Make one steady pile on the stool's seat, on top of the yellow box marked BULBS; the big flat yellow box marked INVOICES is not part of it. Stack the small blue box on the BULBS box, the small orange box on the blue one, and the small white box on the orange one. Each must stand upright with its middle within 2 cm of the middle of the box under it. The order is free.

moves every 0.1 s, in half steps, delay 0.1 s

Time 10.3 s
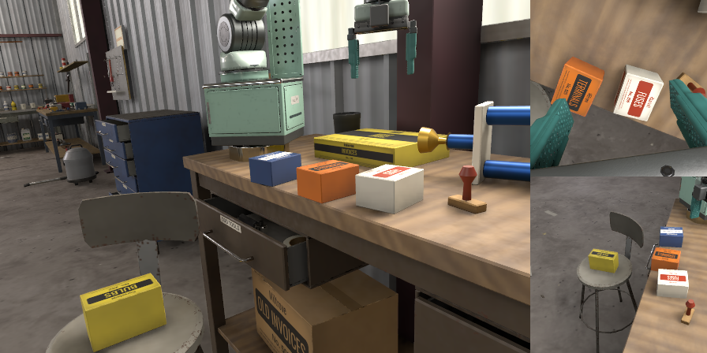C513 R559501450500600500593500462094e522402511

hold
R491504506500502500500
R476512513500506500500
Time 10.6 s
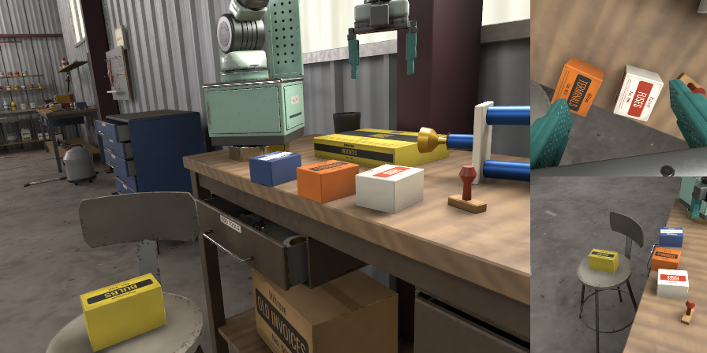C513 R559501451500600500593500462094e521402511

R457522524500510500500
R442530535500514500500
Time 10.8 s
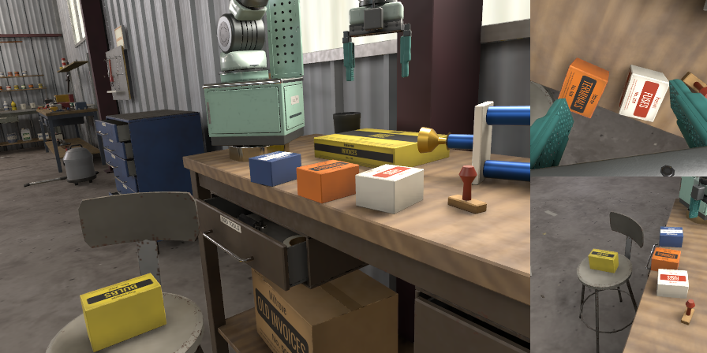C513 R555503453500600500591500459094e520400512

R428536545500518500500
R417542550500520500500
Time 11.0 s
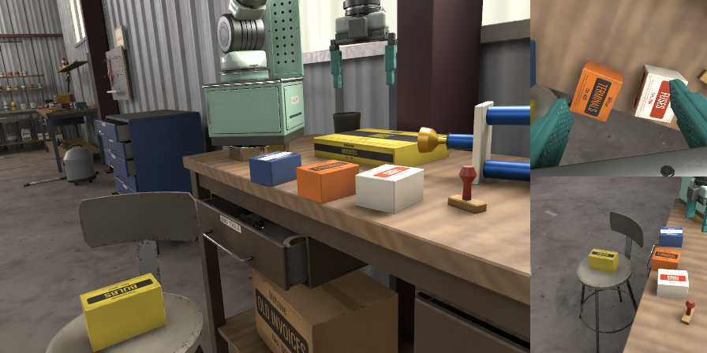C513 R547507458500600500588500453094e517397514

R414544550500520500500
R416544551500520500500
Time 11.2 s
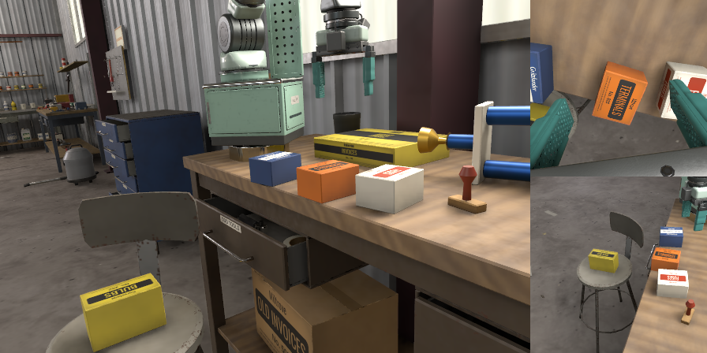C513 R538512463500600500585500447094e514394515

R413548552502520501500
R413548552502520501500
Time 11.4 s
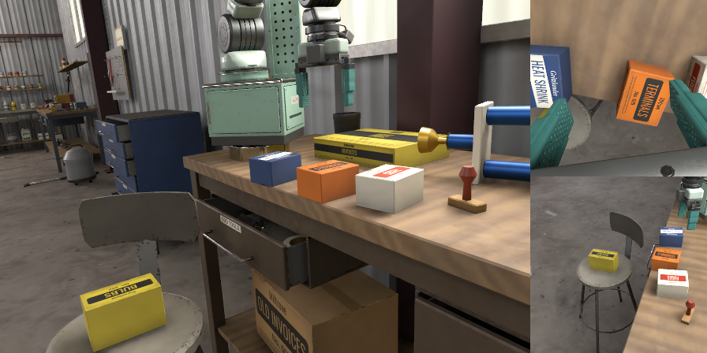C513 R529517469500600500580500441094e511393515

R413552552500522500500
R414554550500522500500
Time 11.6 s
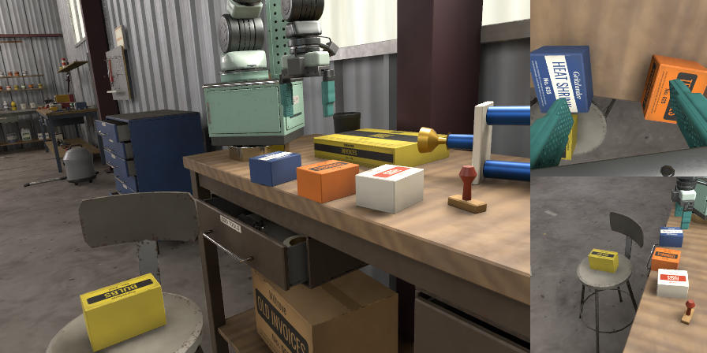C513 R520522474500600500575500434094e508393514

R425554545500520500500
R438550537500516500500
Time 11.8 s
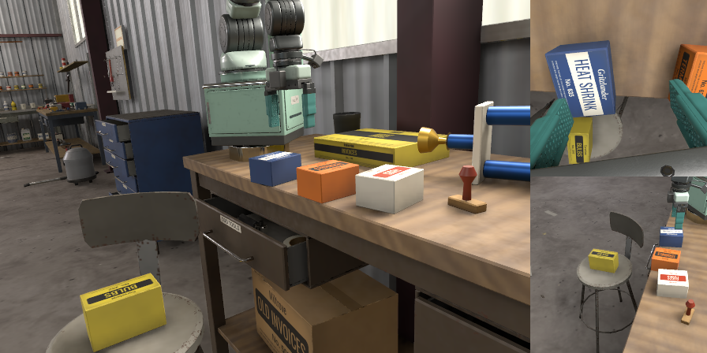C513 R511528479500600500570500429094e504395511

R456542528500512500500
R471536517502508501500
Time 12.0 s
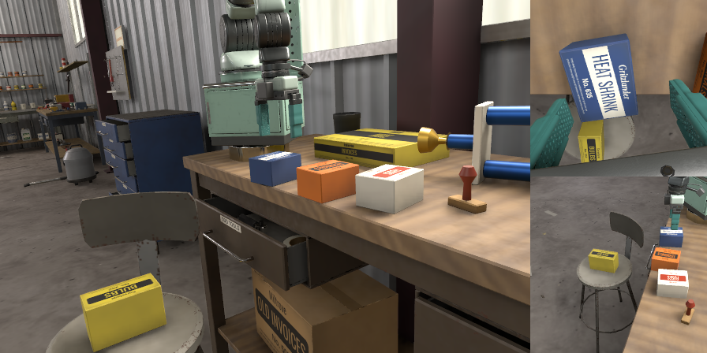C513 R506533482501600500567499425094e502397508

R488522506
R496510502
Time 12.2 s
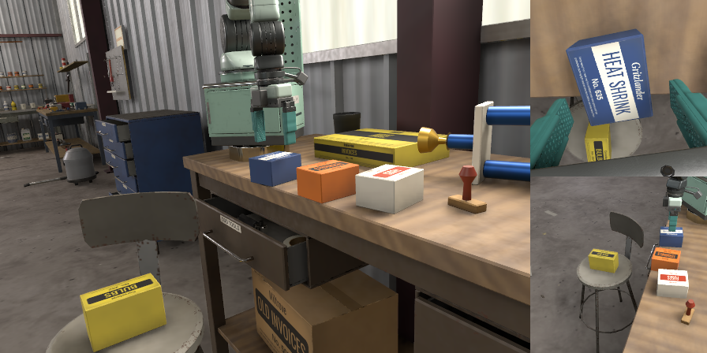C513 R505536483500600500565500424094e501399506

hold
hold
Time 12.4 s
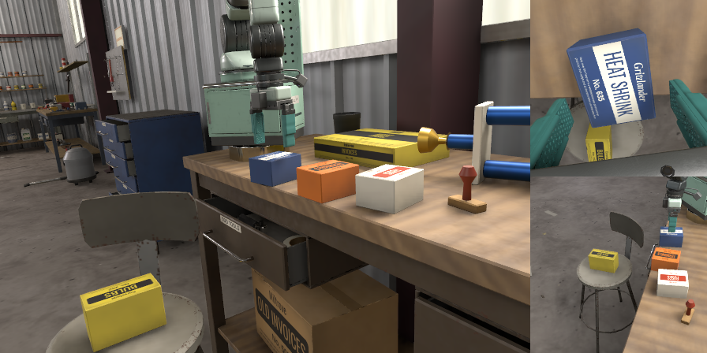C513 R504536483500600500565500424094e501399506

R501516503
R499534504500502500500
R499552504
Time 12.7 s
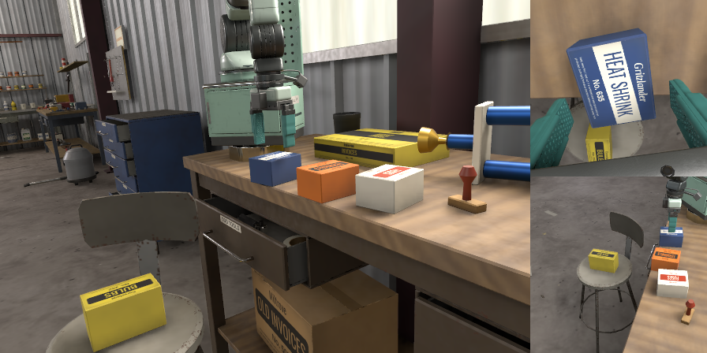C513 R505538484500600500565500424094e502401503

R499562502
R500560500
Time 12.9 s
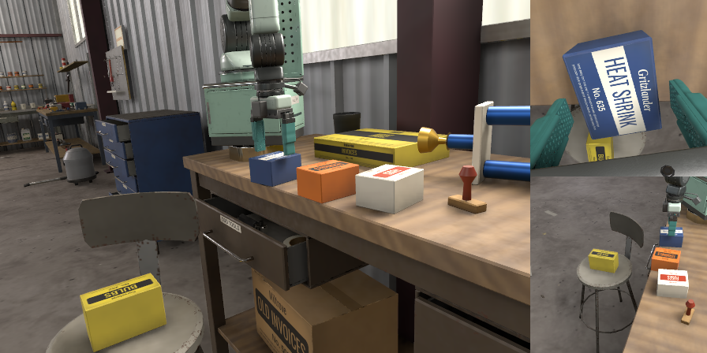C513 R504544484500600501565500424094e502407499

R500550500
R500536500
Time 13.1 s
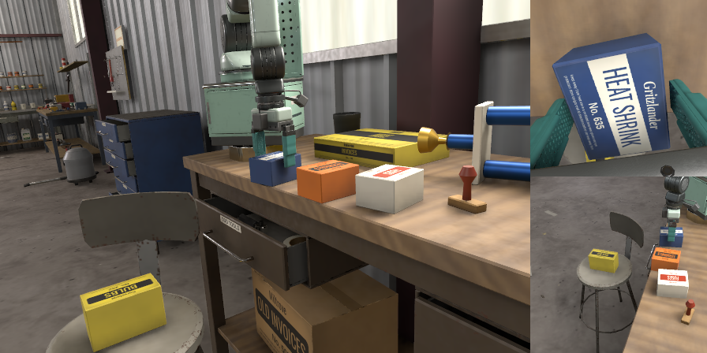C513 R504550484500600500565500424094e502412495

R500524500
hold
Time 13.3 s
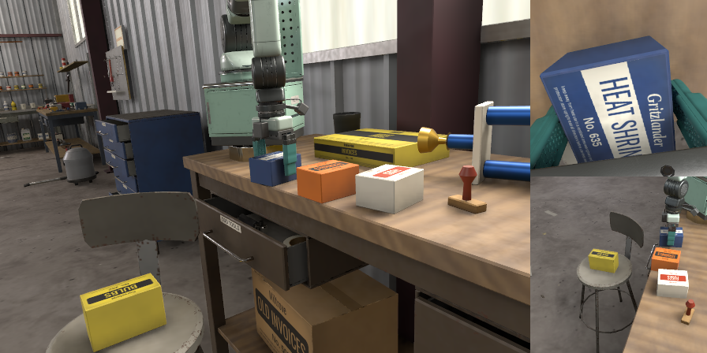C513 R504554484500600500565500424094e502415493

hold
hold
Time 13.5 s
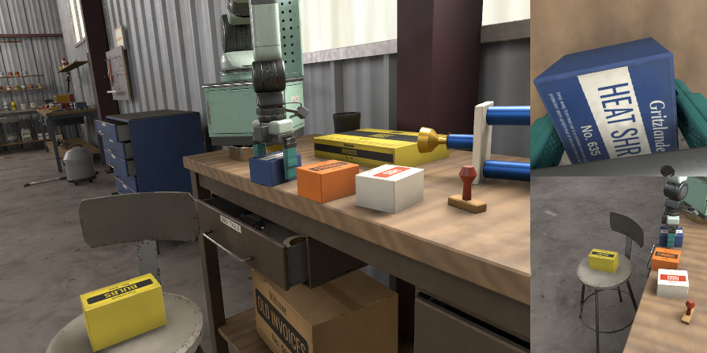C513 R504555484500600500565500424094e502415493

R500500500500500500497
hold
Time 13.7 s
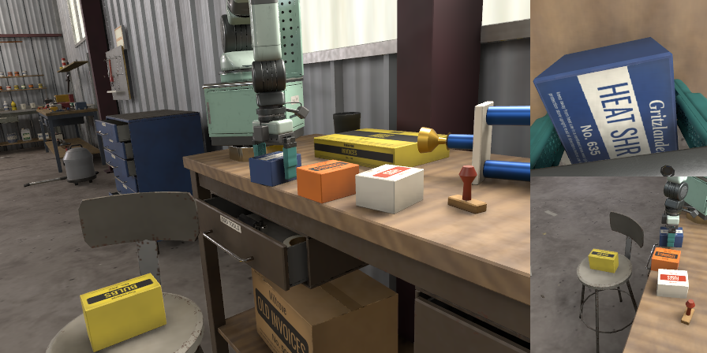C513 R504555484500600500565500424094e502415493

hold
R500500500500500500497
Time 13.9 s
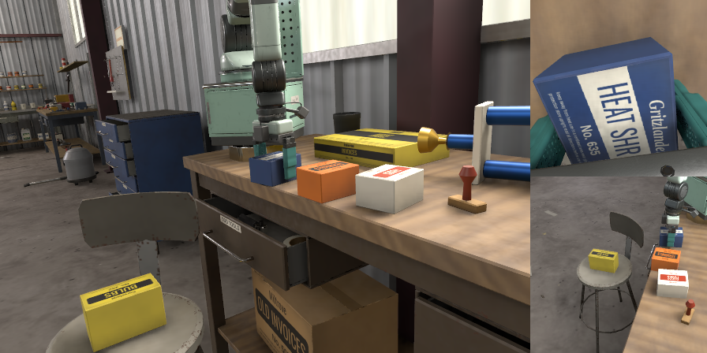C513 R504555484500600500565500424091e502415493

hold
R500500500500500500497
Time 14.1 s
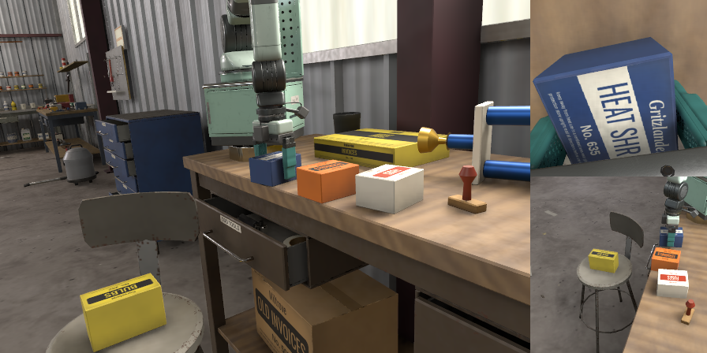C513 R504555484500600500565500424088e502415493

hold
R500500500500500500497
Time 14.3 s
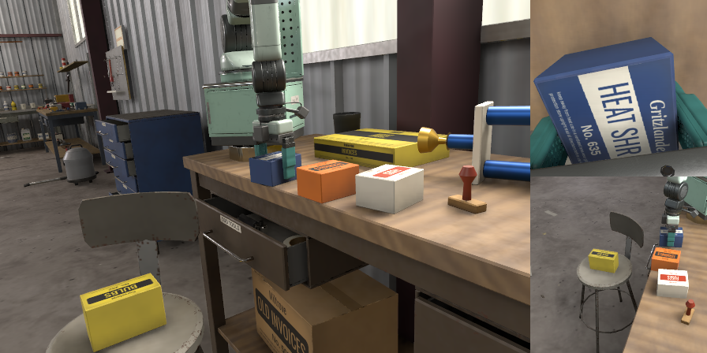C513 R504555484500600500565500424085e502415493

hold
R500500500500500500497
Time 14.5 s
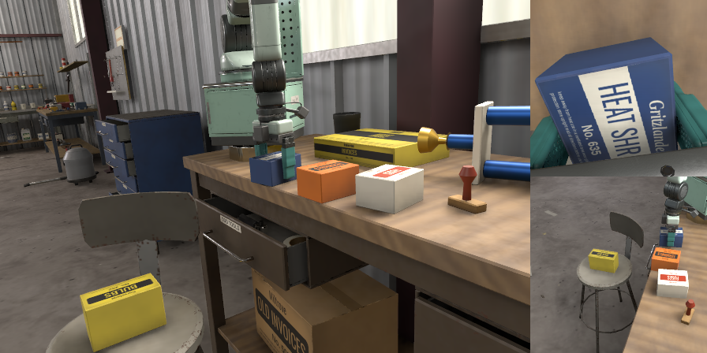C513 R504555484500600500565500424083e502415493

hold
hold
R500494500
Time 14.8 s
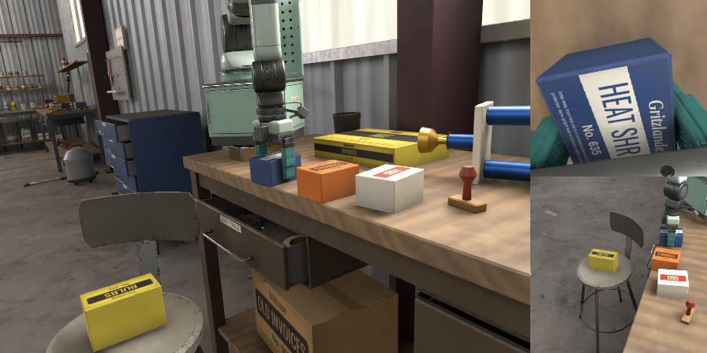C513 R504555484500600500565500424082e502415493

R500484500
R500470500
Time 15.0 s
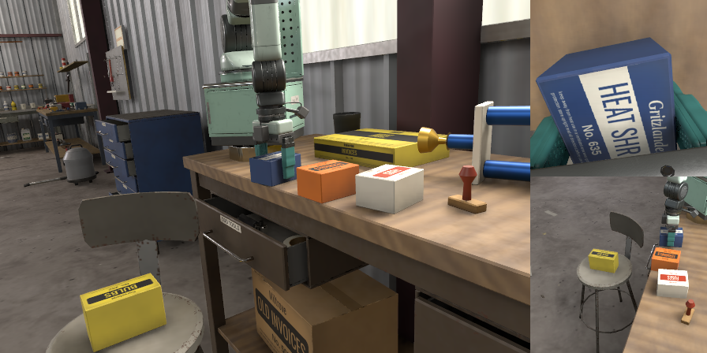C513 R504554484500600500565500424082e502414494

R501458498
R500454500
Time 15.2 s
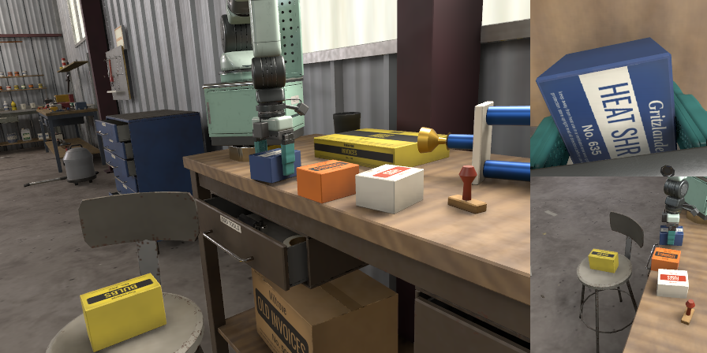C513 R504551484500600500565500424082e502410496

R500460500
R500474500
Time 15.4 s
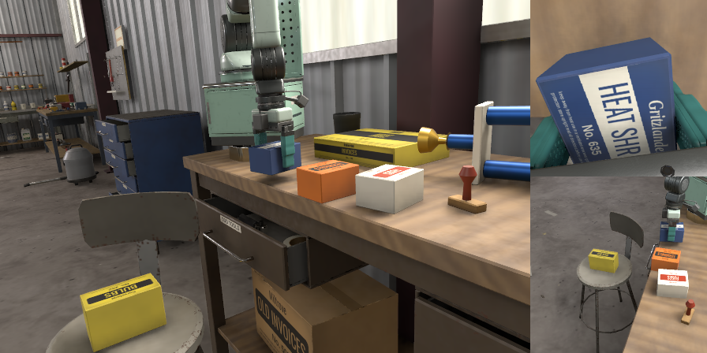C513 R504546484500600500565500424082e502406499

hold
hold
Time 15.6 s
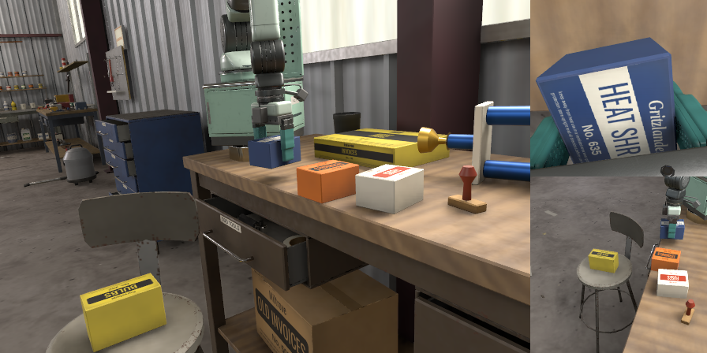C513 R504543484500600500565500424082e502405500

hold
R486494495
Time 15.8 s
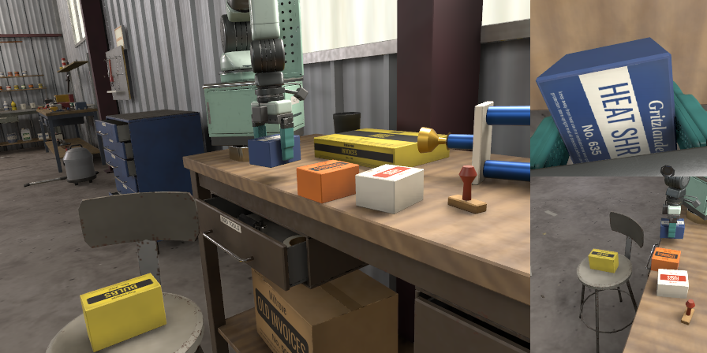C513 R504544484500600500565500424082e502405500

R469492488
R449494479500502500500
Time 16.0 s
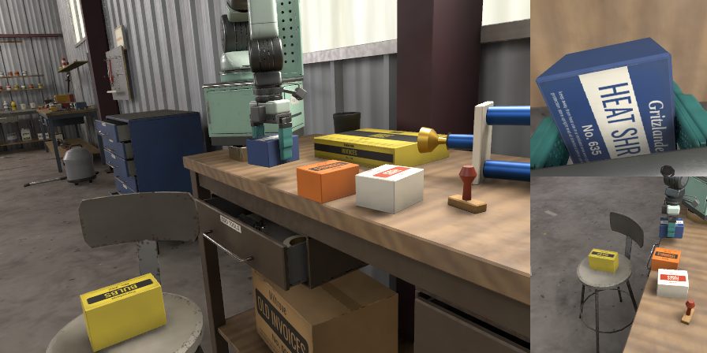C513 R501543483500600500565500424082e499404500

R432502472500504500500
R413512467500504500500
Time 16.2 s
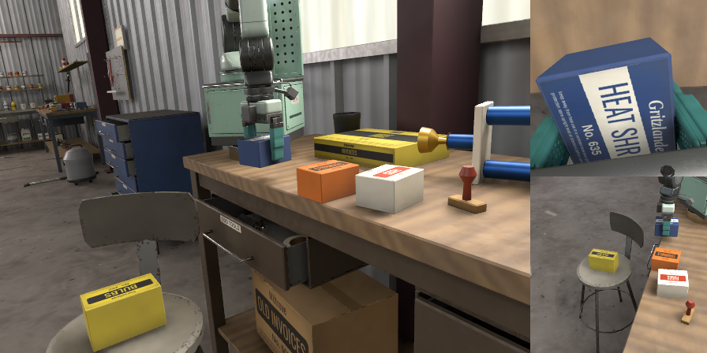C513 R494543480500600500564500423082e494405499

R405520466500504500500
R400526465
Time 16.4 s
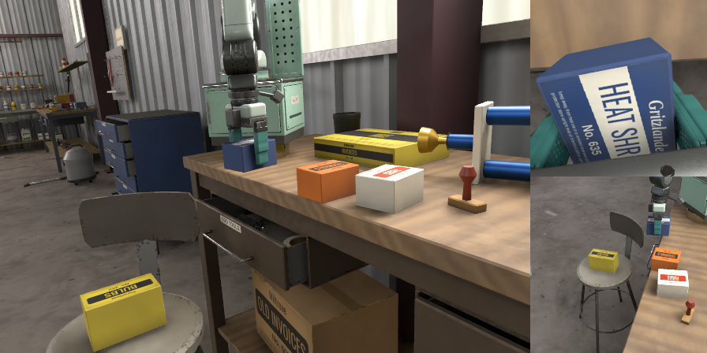C513 R485545476500600500563500422082e485407497

R400530462499504502500
R404534463499504502500
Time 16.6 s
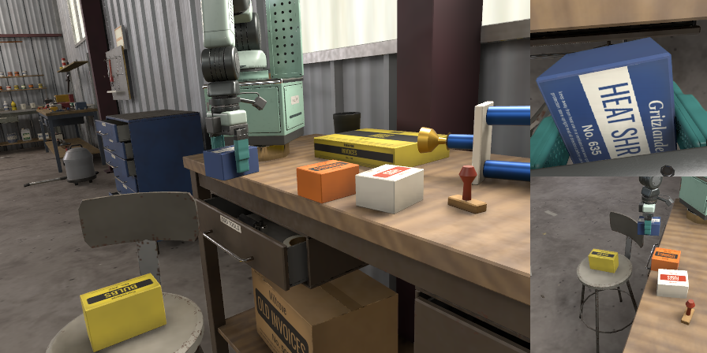C513 R474548472500600500562500421082e477411494

R406538464500504500500
R405542466500504500500
